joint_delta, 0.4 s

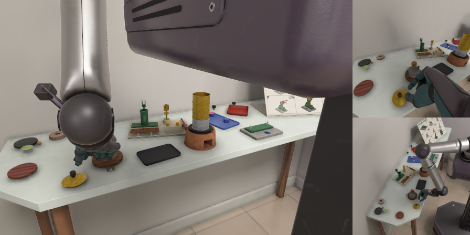R joints -32 86 24 114 45 -80 45, 357 254 77, 40 43 -81, 73 -68 0, 1, tips 15 34 125, 16 57 125, 7 44 71, -10 41 63, -21 39 57. Torso joints 880. Base. Camera -145 239 352, 85 -39 -36, -42 -91 0

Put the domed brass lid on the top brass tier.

R499507498485497507495511t500491500i498512500m500500502r500500502l500500502
